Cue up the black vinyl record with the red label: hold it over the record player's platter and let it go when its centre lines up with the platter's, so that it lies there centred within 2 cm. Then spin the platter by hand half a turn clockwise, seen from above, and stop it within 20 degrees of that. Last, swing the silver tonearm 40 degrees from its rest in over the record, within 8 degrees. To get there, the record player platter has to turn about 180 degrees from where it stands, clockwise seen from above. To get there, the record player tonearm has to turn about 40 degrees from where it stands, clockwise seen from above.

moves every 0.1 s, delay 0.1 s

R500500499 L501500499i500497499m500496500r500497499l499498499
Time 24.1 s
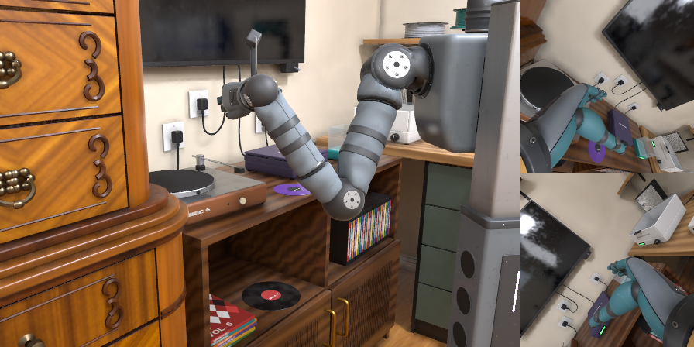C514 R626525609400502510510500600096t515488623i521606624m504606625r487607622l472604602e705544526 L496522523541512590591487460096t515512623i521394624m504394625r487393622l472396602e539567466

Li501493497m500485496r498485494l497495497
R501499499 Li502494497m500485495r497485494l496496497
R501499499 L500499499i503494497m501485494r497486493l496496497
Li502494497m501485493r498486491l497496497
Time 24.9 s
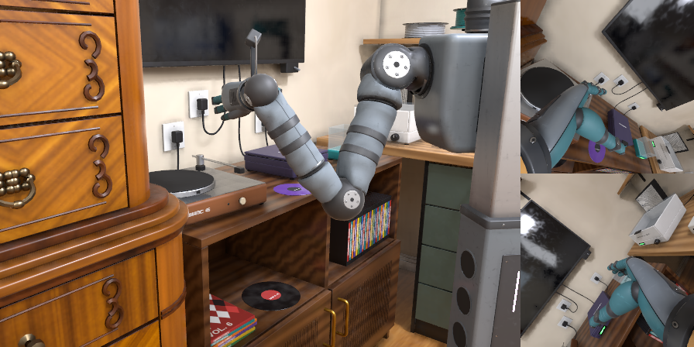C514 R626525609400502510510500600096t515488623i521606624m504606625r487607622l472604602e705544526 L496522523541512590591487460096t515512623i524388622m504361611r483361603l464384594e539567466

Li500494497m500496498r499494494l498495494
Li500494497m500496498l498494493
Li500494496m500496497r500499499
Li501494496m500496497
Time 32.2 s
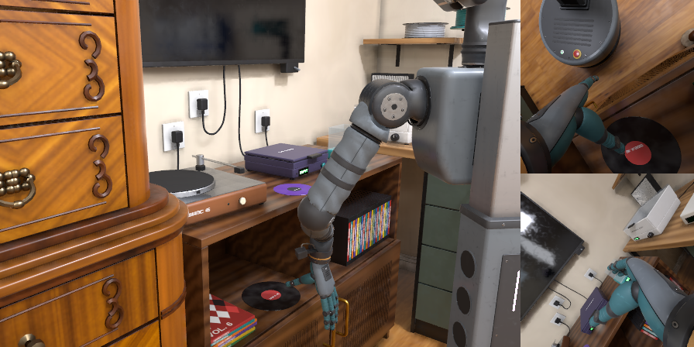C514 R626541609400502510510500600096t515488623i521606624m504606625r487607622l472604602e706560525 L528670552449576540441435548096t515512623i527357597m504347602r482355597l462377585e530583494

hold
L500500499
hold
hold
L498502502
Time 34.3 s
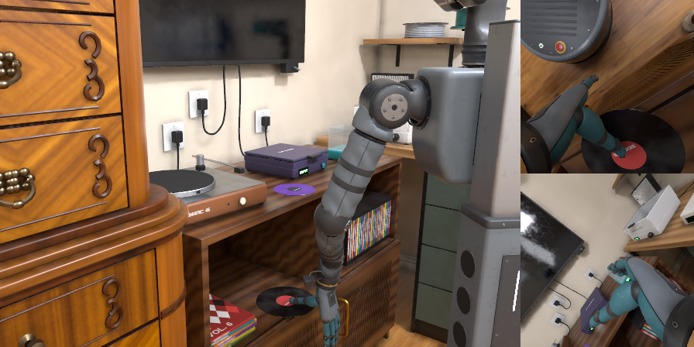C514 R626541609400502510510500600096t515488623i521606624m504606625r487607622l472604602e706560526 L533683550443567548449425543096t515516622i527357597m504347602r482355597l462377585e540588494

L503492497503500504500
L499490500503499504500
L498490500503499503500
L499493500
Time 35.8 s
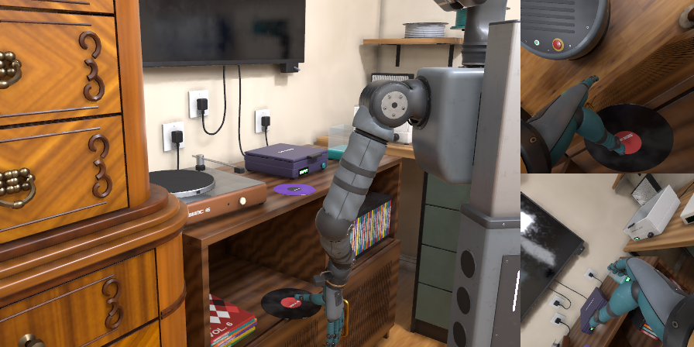C514 R626541609400502510510500600096t515488623i521606624m504606625r487607622l472604602e706560526 L534679549438558552455419538096t515511623i526362603m504354609r483363605l464379588e540588489

L504495497507500508500t500487501i496543515
L505495496508500510500i499520502r501515502
L505495496509500512500i500512500m499509500r500511500l501506503
L504496497510500512500i500512500m499512500r500512500l500509503
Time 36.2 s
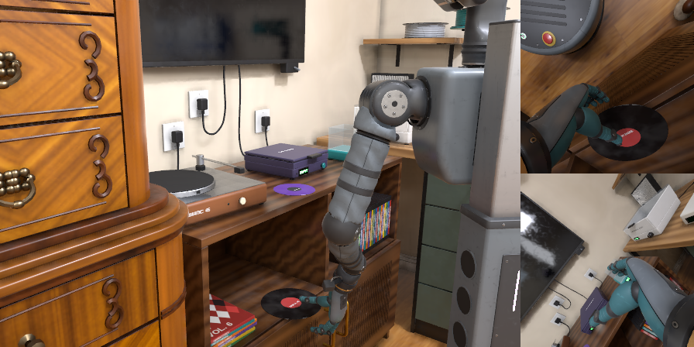C514 R626541609400502510510500600096t515488623i521606624m504606625r487607622l472604602e706560526 L535677548432546557465411530074t515498625i521413625m505404625r488406621l472404607e543589486

L503497497511500512500i500512501m500512500r500512500l500510502
L502499498510500512500t500498498i500512500m500512500r500512500l500511501
L502500499508500510500t500492499i500511500m500512500r500512500l500512500
L501500500506500507500t500490500m500512500r500512500l500511500
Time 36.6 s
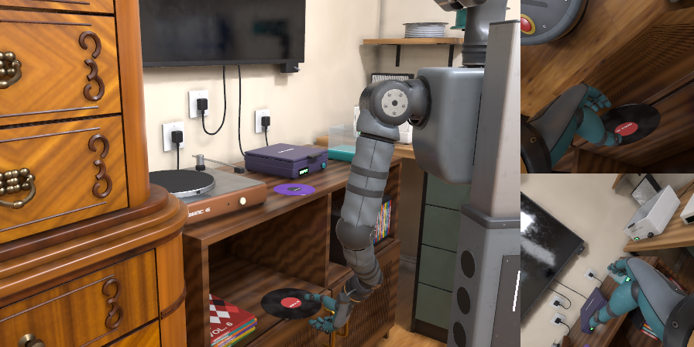C514 R626541609400502510510500600096t515488623i521606624m504606625r487607622l472604602e706560526 L537675547425521562484402514054t515494625i521430626m504420626r488422622l473418609e552591486

L500500500504500504500t500488500i500504500m500512500r500511500l500511500
Lt500488500m500506500r500505500l500509500
Lt500488500m500506500r500503500l500505500
L500499500500500500500t500489500l500503500
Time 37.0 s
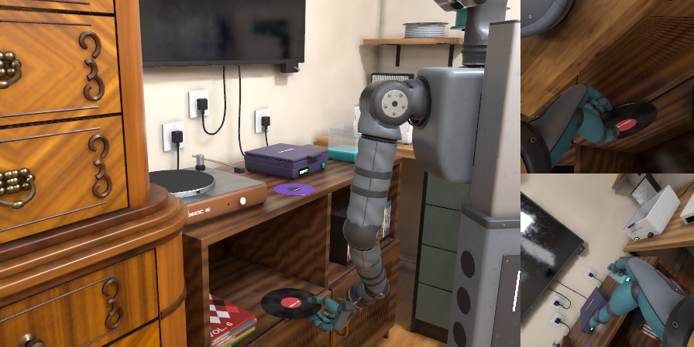C514 R626541609400502510510500600096t515488623i521606624m504606625r487607622l472604602e706560526 L537674547424514563489401509031t515480625i521436626m504433626r488434622l472431609e554591487

Lt500493499i500505499m500504499
L499500499t500498500i500503500m500503500r500503500l500503500
Lt500495500i500505500m500505500r500505500l500506500
Lt500496500i500504500m500505500r500505500
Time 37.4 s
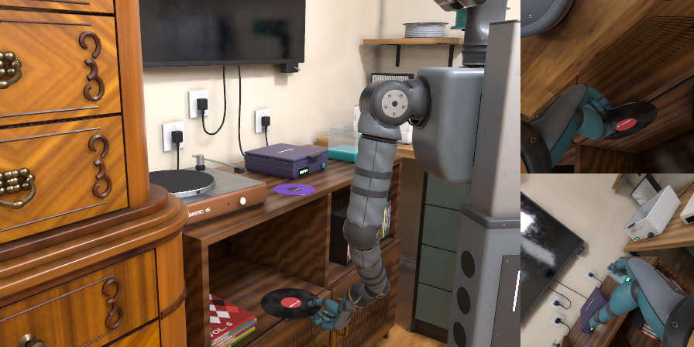C514 R626541609400502510510500600096t515488623i521606624m504606625r487607622l472604602e706560526 L537674547424514563489401509019t515472624i521439625m504437625r488436622l472434609e554591487

Lt500495500i500505500m500506500r500505500l500506500
Lt500495500i500505500m500505500r500505500l500506500
Li500505500m500505500r500505500l500506500
Lt499495500i500506500m500506500r500505500l501506500
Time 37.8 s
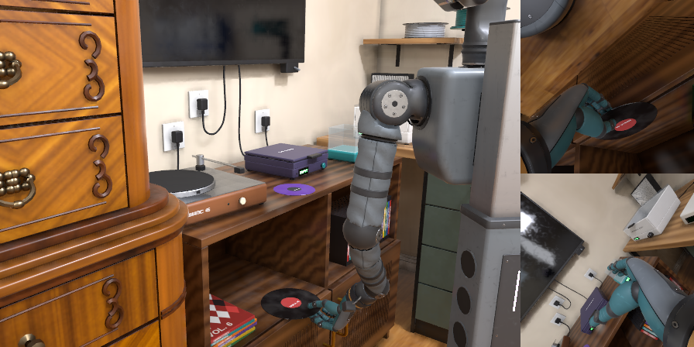C514 R626541609400502510510500600096t515488623i521606624m504606625r487607622l472604602e706560526 L537674547424514563489401509007t516466624i521445626m504444626r488443622l472442610e554591487

Lt499495500r500505500
Lt500495500r500504500
Lt500496499i500504499m500502499r500504500l500503500
Lt502483493i499510496m501505497r500506500l500504500
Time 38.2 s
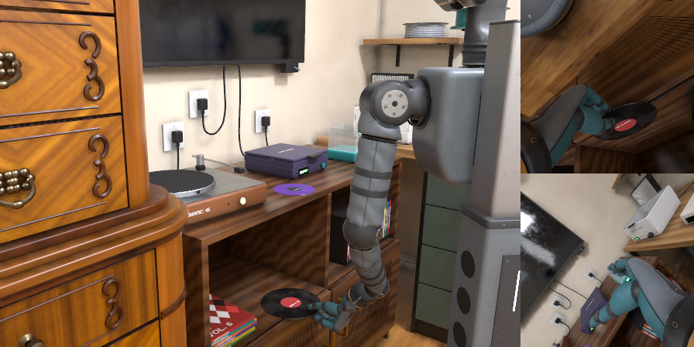C514 R626541609400502510510500600096t515488623i521606624m504606625r487607622l472604602e706560526 L537674547424514563489401509000t515463625i521448626m504448626r487448622l473447610e554591487

Lt504471486i498517492m501509495r501505498
Lt505465481i498520490m501510494r501506497
Lr501507496
L501496499r501506497
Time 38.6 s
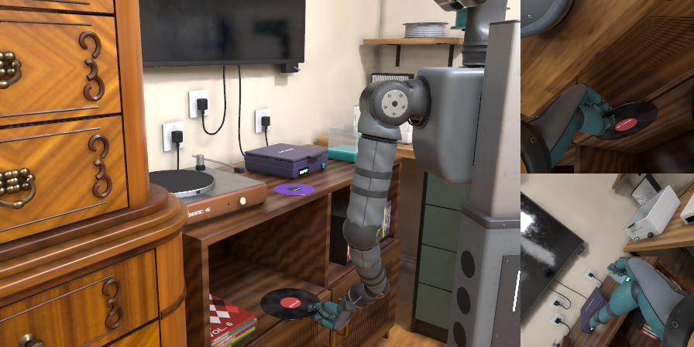C514 R626541609400502510510500600096t515488623i521606624m504606625r487607622l472604602e706560526 L537674547424514563489401509000t516461624i523450625m505450625r487449622l473451610e554591487

L502492498501500501500
L503486493502502502500i497520490
L505480488502504502500
L507478479502507502500i497522489m500509496r501503498e488492467
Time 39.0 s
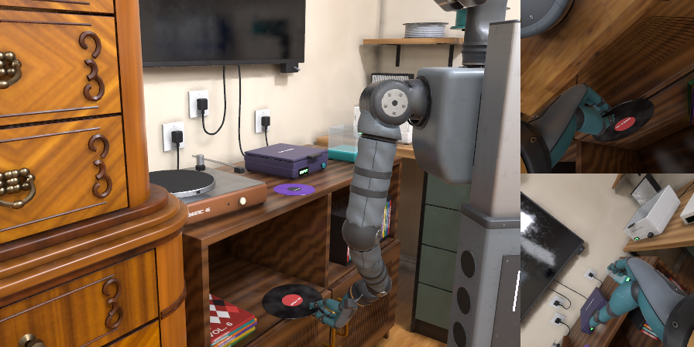C514 R626541609400502510510500600096t515488623i521606624m504606625r487607622l472604602e706560526 L538669545425512565491401508000t516460624i522449626m505450624r488451621l473451610e551590480

L509476472502509501500
L511474466501511501500
L512474463501513502500
L511473462502514502500
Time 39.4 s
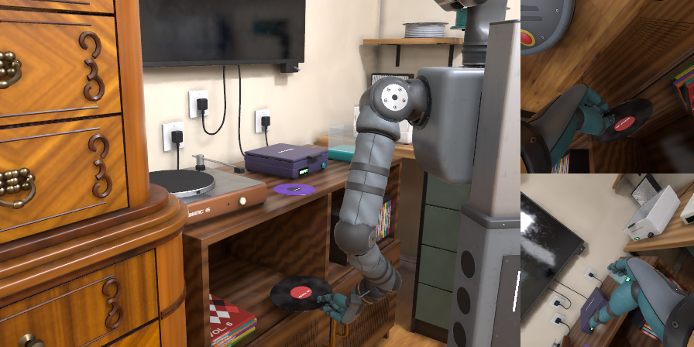C514 R626540609400502510510500600096t515488623i521606624m504606625r487607622l472604602e706560526 L543658533435510576493401508000t516460624i522449626m504450625r488451621l473451610e542583463

L510470462502513502500r500502499
L509468462502512501500
L507467464502512501500
L503465468503511502500
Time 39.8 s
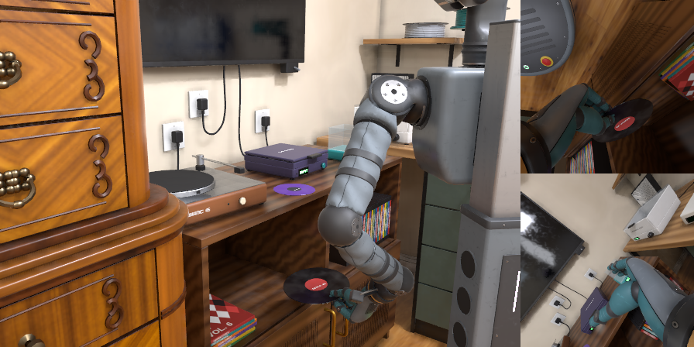C514 R626540609400502510510500600096t515488623i521606624m504606625r487607622l472604602e705560526 L548645517451508587496400507000t516460624i522449626m504450625r488451621l473451610e532570451

L499466472503508502500
L498473480503505501500
L497482489
L497491495501501501500
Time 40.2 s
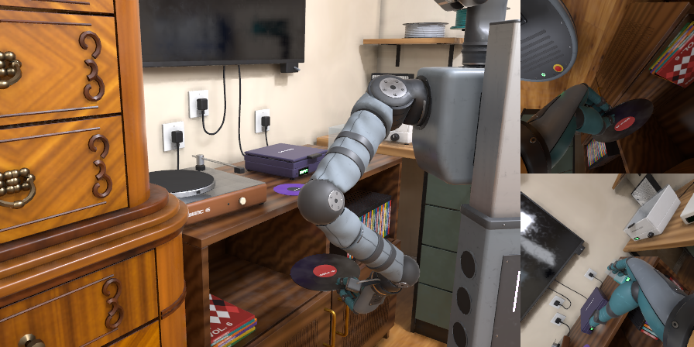C514 R626540609400502510510500600096t515488623i521606624m504606625r487607622l472604602e705560526 L548631507461505592497400504000t516460624i522449626m504450625r488451621l473451610e524560448

hold
L500500499501500501500
hold
Lt503467483i497523489
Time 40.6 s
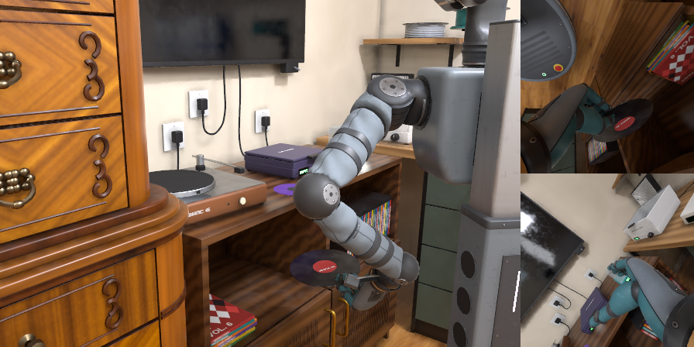C514 R626541609400502510510500600096t515488623i521606624m504606625r487607622l472604602e705560526 L548630506461504592499400503000t516460624i522449626m504450625r488451621l473451610e524560448

R500499499
R500497499 L500497499
R500492499e500493500 L500492499e499492501
R500486499e499486499 L499487499e500486501
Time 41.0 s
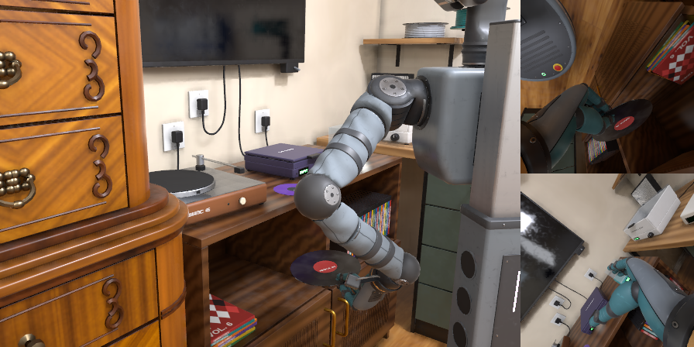C514 R626540609400502510510500600096t515488623i521606624m504606625r487607622l472604602e705558526 L548629506461504592499400503000t516460624i521449626m504450625r488451621l473451610e523559448

R500482499e500481499 L500483499e501482501
R499478499e500479500 L500479500e500479500
R500474499e501477501 L500474500e498476499
R500474498e501477501 L500475499e498477499
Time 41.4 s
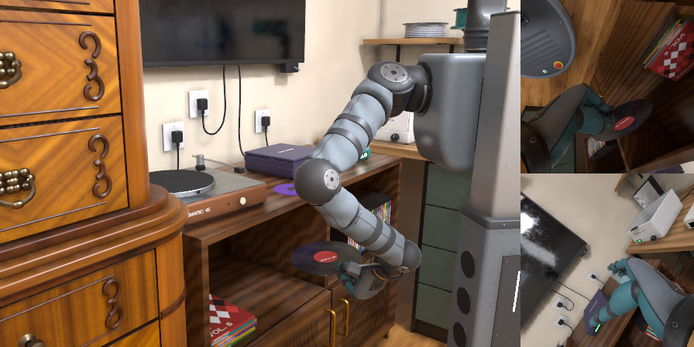C514 R626531609400502510510500600096t515488623i521606624m504606625r487607622l472604602e705549526 L547620506461504592499400503000t516461624i521449626m504450625r488451621l473451610e523549448

R500478498e501479500 L500478499e499479500
R500479499e500480500 L500480499e500480500
R500479499e500480500 L500480499e500480500
R499479499e500480500 L500479499e500480500
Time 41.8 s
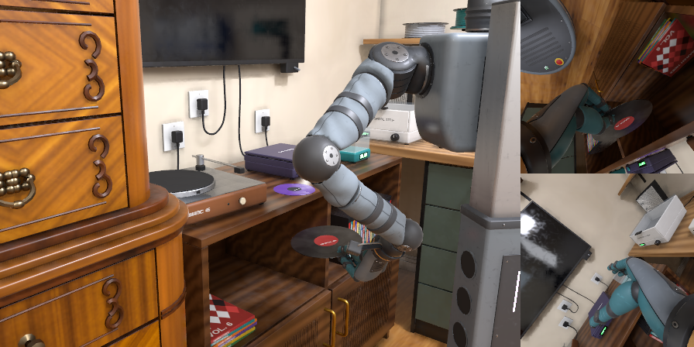C514 R626521609400502510510500600096t515488623i521606624m504606625r487607622l472604602e706540526 L547610506461504592499400503000t516461624i521449626m504450625r488451621l473451610e523540448

R499480499e500480500 L500480500e500480500
R500480499e500480500 L500480499e501480500
R500479498e500480500 L500480499e500480500
R500480498e500481500 L500481499e500481500
